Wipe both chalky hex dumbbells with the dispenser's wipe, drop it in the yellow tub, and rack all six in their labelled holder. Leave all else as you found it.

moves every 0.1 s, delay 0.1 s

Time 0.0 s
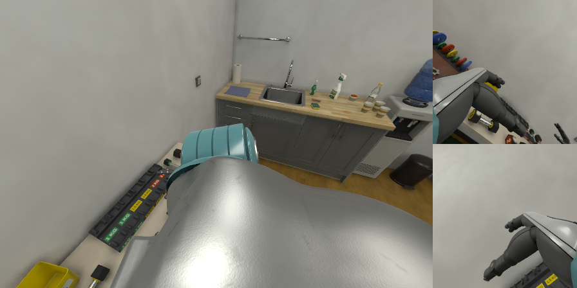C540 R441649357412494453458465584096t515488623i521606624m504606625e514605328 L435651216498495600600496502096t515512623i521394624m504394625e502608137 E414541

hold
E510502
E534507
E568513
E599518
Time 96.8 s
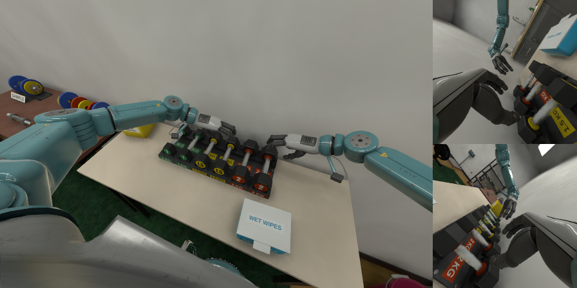C548 R556612341470589535415458533058t515511625i521583625m504583626e612565252 L508613362553583516419545536058t515490624i521417626m504417625e413564320 E523549

hold
hold
hold
hold
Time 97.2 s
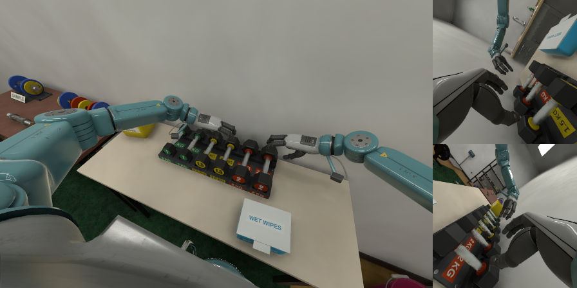C548 R556612341470589535415458533058t515510625i521583625m504583626e612565252 L508613362554583516419546537058t515490624i521417626m504417625e413564320 E523549

hold
hold
hold
hold
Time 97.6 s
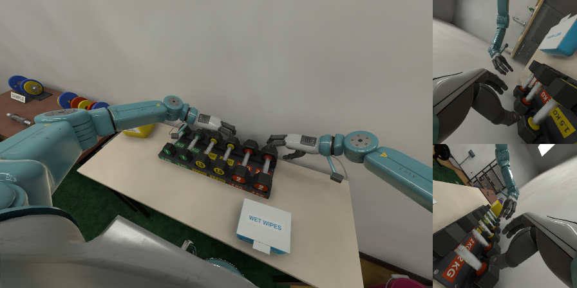C548 R556612341470589535415458533058t515510625i521583625m504583626e612565252 L508613362554583515419546537058t515490624i521417626m504417625e413564320 E523549

done
